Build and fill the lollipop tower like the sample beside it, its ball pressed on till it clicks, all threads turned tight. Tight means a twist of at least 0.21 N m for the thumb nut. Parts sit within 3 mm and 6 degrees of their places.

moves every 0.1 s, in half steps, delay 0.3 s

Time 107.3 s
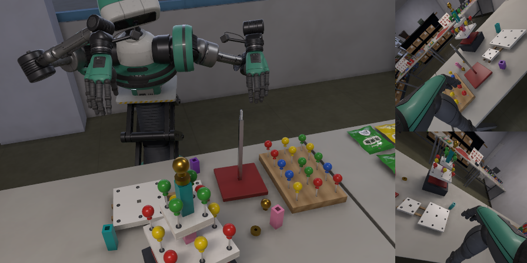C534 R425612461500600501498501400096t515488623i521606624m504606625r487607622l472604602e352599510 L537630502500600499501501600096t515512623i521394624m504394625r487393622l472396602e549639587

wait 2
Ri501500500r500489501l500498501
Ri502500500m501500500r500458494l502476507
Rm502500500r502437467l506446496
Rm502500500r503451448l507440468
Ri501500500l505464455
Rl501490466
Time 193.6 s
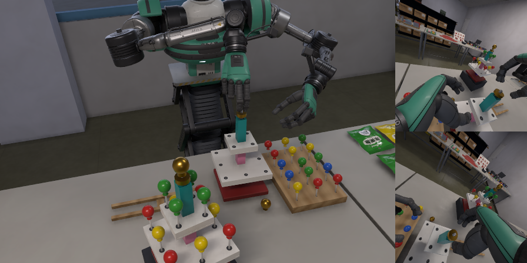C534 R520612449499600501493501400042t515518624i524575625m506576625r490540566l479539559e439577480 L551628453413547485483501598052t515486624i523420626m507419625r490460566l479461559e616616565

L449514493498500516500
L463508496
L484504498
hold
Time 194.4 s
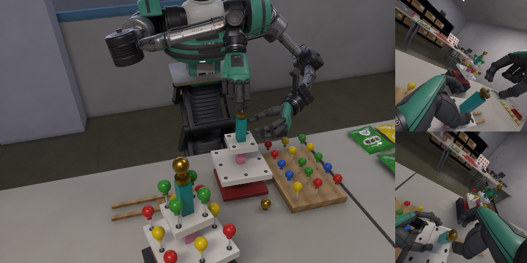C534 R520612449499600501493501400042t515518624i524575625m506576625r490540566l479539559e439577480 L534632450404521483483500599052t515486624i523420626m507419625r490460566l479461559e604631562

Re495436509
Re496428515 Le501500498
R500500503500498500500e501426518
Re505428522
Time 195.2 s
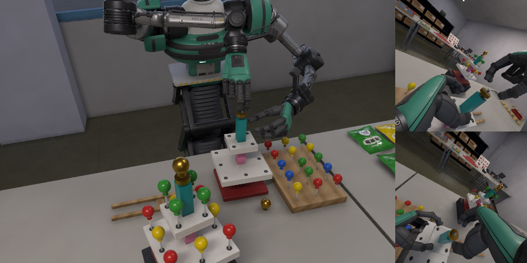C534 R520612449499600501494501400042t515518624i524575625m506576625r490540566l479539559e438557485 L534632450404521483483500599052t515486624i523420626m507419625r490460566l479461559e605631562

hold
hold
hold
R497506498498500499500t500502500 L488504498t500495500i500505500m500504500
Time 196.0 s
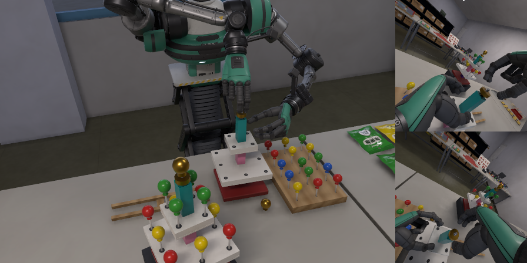C534 R520613448499600500493500400041t515519624i524575625m506576625r490540566l479539559e441543491 L532633450404521484483500599047t515484624i523423626m507422625r490460566l479461559e604631562

R499516502500398500500e424538496 L478504498t500496500i500506500m500505500
R499510502498400499500e433546495 L488500498t500496500i500506500m500505500
R500506500500410497500e452548493 Lt500496500i500506500m500505500
R501502498501414498500 Lt500496500i500506500m500505500
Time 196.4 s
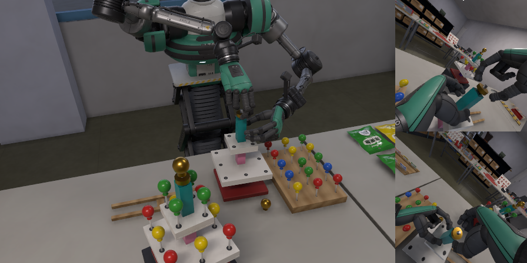C534 R520618448499600501530501405039t515520624i524574625m506574625r490540566l478540559e432548490 L527634449404521483483500599036t515479624i523429626m507427625r490460566l479461559e602633559

R501498498500416500500e479586478 Lt500495500i500506500m500505500
R501498498500416497500e496610473 Lt500499500i500501499m500505500
R497500498501408498500e524610473 Lt500498500i500503499m500501500
R496500499500396500500 L499500502t501490497i499507498m499503498r500500499l500500499
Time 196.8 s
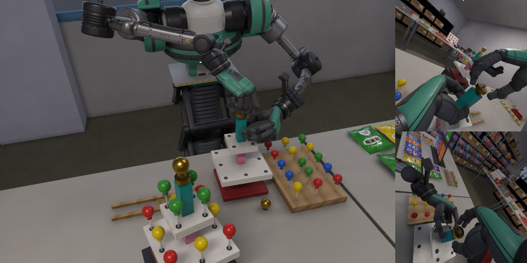C534 R520620449498600501589502455039t515520624i524574625m506574625r490540566l478540559e421558488 L525634449404521483483501599024t515474625i524436626m507435625r490460566l479461559e602633558

R502502501500388500500 Lt502481495i498511497m499507497r500500497l500500497
R503500502500386500500 Lt502477493i498513496m499509496
R503500502500402500500 Lm500509496r500500497l501499497
R502498501500426500500e582486499 Li498514496r500500497
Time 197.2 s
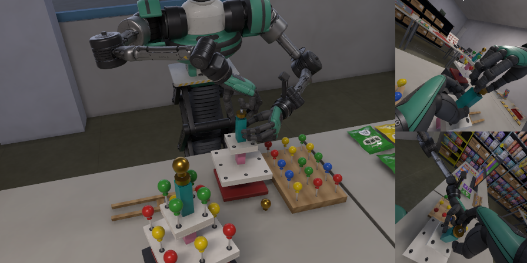C534 R520620448498600501597501526039t515520624i524574625m506574625r490540566l478540559e426579482 L525635449404521483483500599022t515473624i524437626m506436625r490460565l479461559e602633558

R500498503499454502500 Ll501499498
Lr500500497l500500498
hold
R498498499500500500500 Lr500499497l500500498
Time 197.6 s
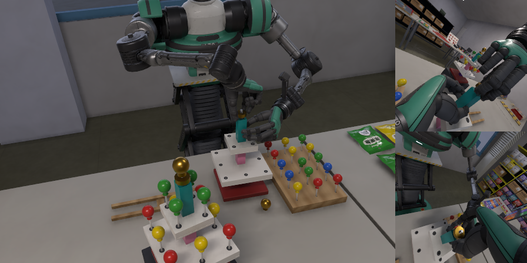C534 R520620449499600502561499579039t515520624i524574625m506574625r490540566l478540559e446581480 L525635449404521483483500599021t515472624i524437626m507437625r490460561l479460555e602633558

hold
hold
Lr500499499l500499499
Rt500505500i500494500m500496500
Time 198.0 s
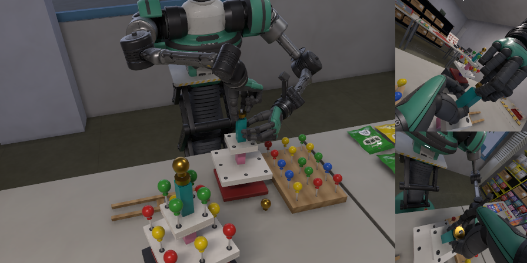C534 R520620449499600501557499582039t515520624i524574625m506574625r490540566l478540559e449580480 L525635449404521483483500599021t515472624i524437626m507437625r490460558l479460553e602633558

R500500503499502502500i500490500
Ri500495500m500496500 Lr499499499l500499499
Rt500503500i500496500m500496500
Rt500503500m500496500
R500500500500502500500t500503500m500496500
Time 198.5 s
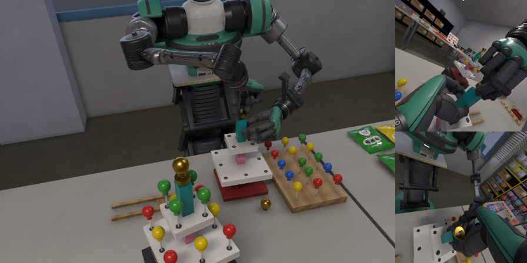C534 R520620449498600501558500581030t515524624i524567625m506571625r490540566l478540559e449580480 L525635449404521483483500599021t515472624i524437626m507437625r490458557l478459552e602633558

R500500500500514500500t500499500i500499500m501500500
R500500500500532500500t501517495i499491497m500493497r500500498l501500499
R498500499500564500500t503532487i498484494m499486493r500500497l501500497
R498498499498592499500t505537483i497480492m499483492r500500497e399494509
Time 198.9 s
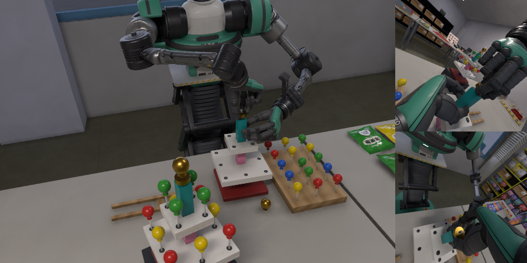C534 R520620449498600501559500581025t515526624i524566626m506567625r490540566l478540559e449580480 L525635449404521483483500599021t515472624i524437626m507436625r490458556l478458551e602633558

R498498499498604499500t505537483m499483493r500500497l500500498
R500498500500604497500t506539480i496478491m499481491r500500497l500500498e415470520
R501498498500600497500t506539480r500500497l501500498
R501498498500594500500t505534484i496481493m501485493r500500497l501501498
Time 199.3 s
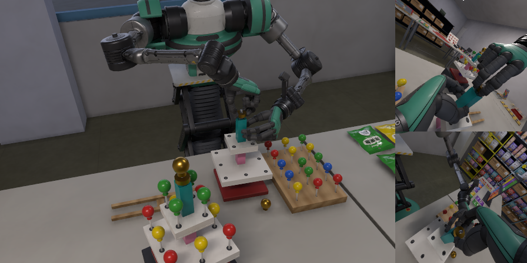C534 R520621449498600501592502538019t515530623i525564625m506565624r490540563l479540557e434580481 L525635449404521483483500599021t515472624i524437626m507436625r490458556l478458551e602633558

R501496498500592500500t503526490i495485495m502490496r500500497l500501498
R501498498500592500500t502519494i496489497m502493498l500500498
R500498497500596500500t501511497i497492498m501497499r500501497l500500498e515472497
R500498497500602500500t500507498i498494498m501499499l500501498
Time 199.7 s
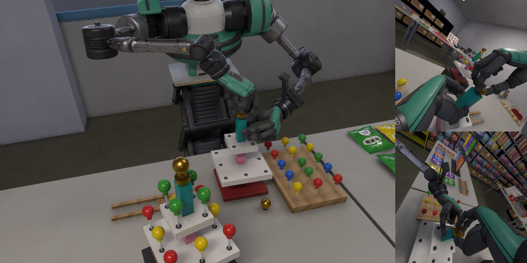C534 R520621449498600501597502474018t515531623i526564625m504563624r490540560l479540554e420573485 L525635449404521483483500599021t515472624i524437626m507436625r490458556l478458551e602633558

R500498497498606499500t500504499i498495499m501500500
R500498497498606499500t500506499r499502499
R498498499500606500500t501513497i497492498m500497499r499502500e587480490
R500498500500606500500t503524492i498488496m499491496l500500501e602474497
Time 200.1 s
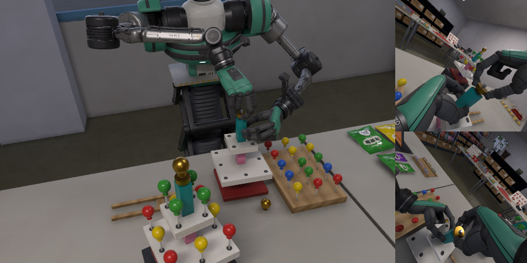C534 R520621449498600501555502417021t516529624i525565625m506565624r490541557l479541552e423566485 L525635449404521483483500599021t515472624i524437626m507436625r490458556l478458551e602633558

R500500500502606501500t505528490i498486495m499490496
R500498500502606501500t505528490i498485495m500490497l500501500e599500504
R500500500502606501500t505526491m500492497l500500499e595498512
R500500500502606501500t505523493i498488496m500494498r500501499e597486523
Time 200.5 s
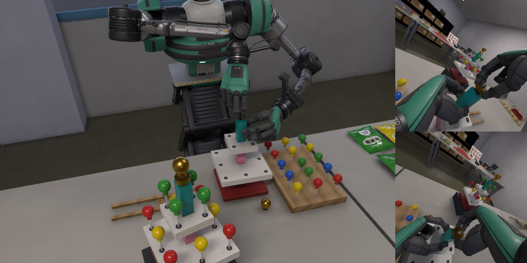C534 R520620448499600500470500405020t513528624i524563625m506562623r490543557l478542552e441561483 L525635449404521483483500599021t515472624i524437626m507436625r490458556l478458551e602633558

R500500500500596500500t506518495i498491497m500497499
R500500500500574500500t505513497i498493498m500499500
R498498499501546498500t505510498i499495499m500499500e532510508
R500500497501522498500t505508498i499495499m500501500
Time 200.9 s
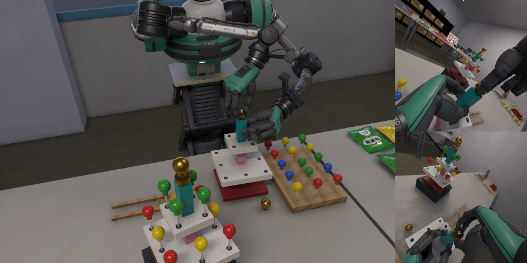C534 R520619449498600500411498454020t513527624i524563625m506562624r490543556l478542551e462560486 L525635449404521483483500599021t515472624i524437626m507436625r490458556l478458551e602633558

Rt505506499i499496499r500499501l501500501
R498500499t504505499i499497499m500501500r500499502l501499502
Rt504507499r500499503l501499503
Rt504512497i500495498m500497499r500500501l501500501
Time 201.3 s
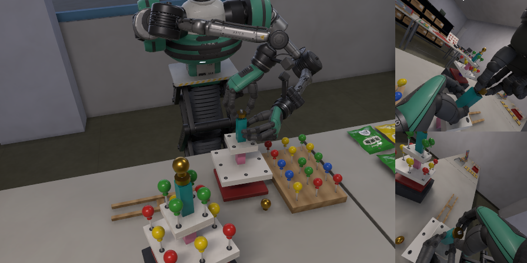C534 R520619449498600499402498481022t513526624i524563626m506563624r490543556l478542551e470562488 L525635449404521483483500599021t515472624i524437626m507436625r490458556l478458551e602633558

Rt502507499i500497500m500498500
Rt500501500i500499500m500501500r500500499l500500499
R500500497501490498500t500499500i499501500m500502500r500500499
R501502498501462498500t500498500i500502500m500503500
R500502500501432498500t501498500i500503500m500503500e454470494
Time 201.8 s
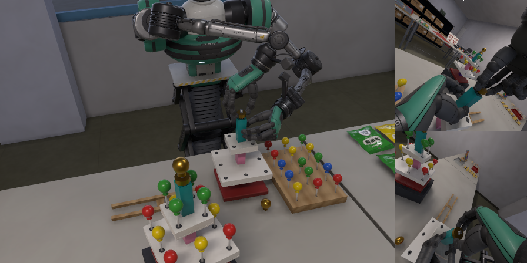C534 R520619449498600499402498482022t514526624i524564625m506563624r490542558l479541553e470562488 L525635449404521483483500599021t515472624i524437626m507436625r490458556l478458551e602633558

R500500500501406498500t501497500i500503500m500503500
R499500502502392501500i500505500m500503500r500500501l500500501e415466494
R499500502500386500500m500503501r500500502
R499498502501386498500t501500500r500500503l500499504e399484499
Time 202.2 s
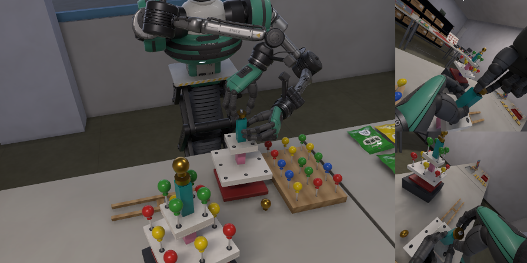C534 R520620448498600499410498456027t514523625i523566626m506566624r490542558l478541552e465559487 L525635449404521483483500599021t515472624i524437626m507436625r490458556l478458551e602633558

R502498501501386498500m500502501r500498506
R502500501500386500500t500501500l500500503
R499500502500386500500t500501500m500501500l501500502e404528505
R499500502501392498500r500500502
